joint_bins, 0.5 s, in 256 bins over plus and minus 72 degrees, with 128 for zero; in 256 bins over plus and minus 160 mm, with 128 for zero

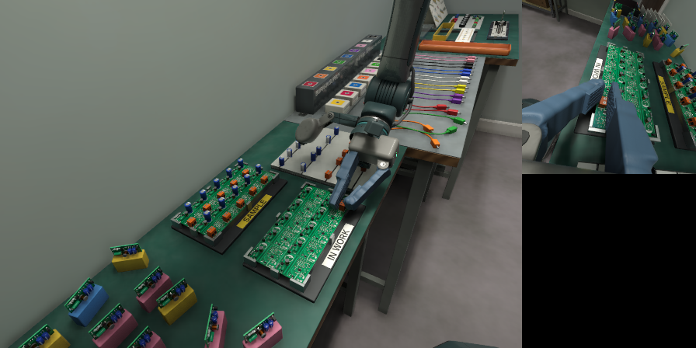R joints 10 70 106 73 60 5, 475 128 40, -7 85 -52, 100 8 1, 9. Torso joints 316. Base. Camera 285 518 424, 57 -57 -59, -75 -65 -9

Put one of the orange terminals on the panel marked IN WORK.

128 128 128 128 128 128 68 128 128 128 128
